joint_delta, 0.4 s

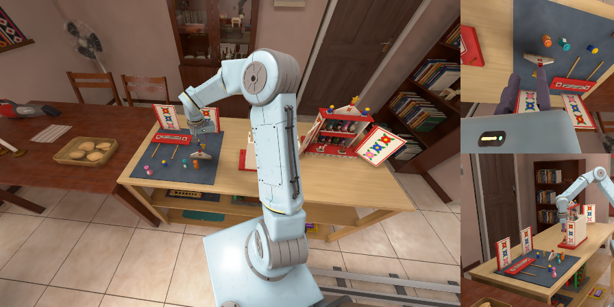R joints 11 31 36 101 -34 65 14, 535 135 219, -4 6 -100, 1 100 6, 29. Torso joints 526. Base. Head -19 49. Camera 14 159 710, 62 -21 -76, -32 -95 0

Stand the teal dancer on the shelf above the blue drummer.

R434561495489445455478500 B500500500
